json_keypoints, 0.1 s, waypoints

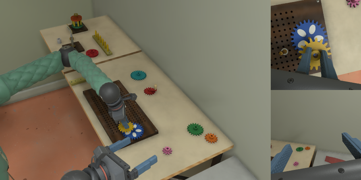R 651 -359 425, 93 37 -7, 37 -89 25, 110. L 724 44 98, 32 -8 -95, -24 -97 0, 20. Base. Camera 475 -867 1121, 23 72 -65, 95 -30 1
{"right": {"points": [539.7, -403.0, 433.9, 626.8, -300.8, 409.4, 675.3, -417.1, 441.4]}, "left": {"points": [686.0, 52.6, 211.1, 719.3, 23.9, 97.7, 728.9, 63.1, 97.8]}, "base": [0.0, 0.0, 0.000]}

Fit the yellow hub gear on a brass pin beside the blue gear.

{"right": {"points": [540.1, -403.9, 432.7, 627.2, -301.8, 408.2, 675.6, -418.1, 440.3]}, "left": {"points": [684.4, 137.7, 202.1, 720.0, 119.2, 88.5, 724.7, 139.0, 88.6]}}
